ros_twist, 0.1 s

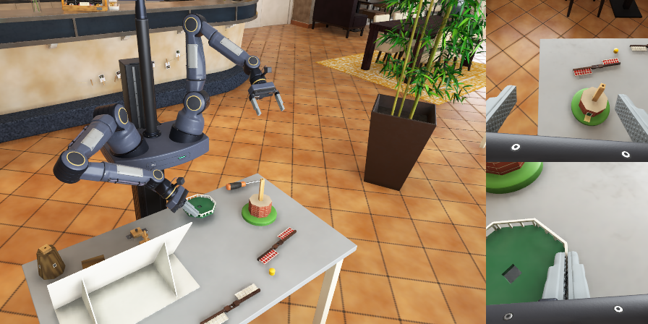R 446 -14 57, 52 55 -65, 73 -68 0, 2. L 394 379 422, 77 -5 -64, -7 -100 0, 110. Base. Camera 1480 -535 1018, -69 50 -52, 56 83 5

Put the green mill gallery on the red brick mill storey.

right_twist: {linear: {x: 0.003, y: 0.211, z: 0.126}, angular: {x: 0.00, y: 0.00, z: -0.13}}
right_gripper: {position: 0.000}
left_twist: {linear: {x: 0.000, y: 0.000, z: 0.000}, angular: {x: 0.00, y: 0.00, z: 0.00}}
left_gripper: {position: 0.110}
cmd_vel: {linear: {x: 0.000, y: 0.000}, angular: {z: 0.00}}
